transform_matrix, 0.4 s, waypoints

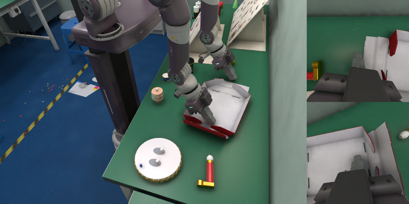R 483 -217 19, 56 -3 -83, -5 -100 0, 0. L 490 58 20, 55 0 -83, -6 -100 -4, 0. Base. Camera 602 -740 661, -40 58 -71, 87 48 -11
right matrix: 0.827 -0.054 0.560 0.483 -0.044 -0.999 -0.031 -0.217 0.561 0.001 -0.828 0.019; gripper: 0.000
left matrix: 0.832 -0.058 0.552 0.490 -0.070 -0.998 0.001 0.058 0.550 -0.039 -0.834 0.020; gripper: 0.000
base: 0.000 0.000 0.000

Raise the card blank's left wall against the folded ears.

right matrix: 0.830 -0.053 0.555 0.483 -0.045 -0.999 -0.028 -0.217 0.556 -0.002 -0.832 0.014
left matrix: 0.832 -0.057 0.552 0.490 -0.070 -0.998 0.003 0.057 0.551 -0.041 -0.834 0.015
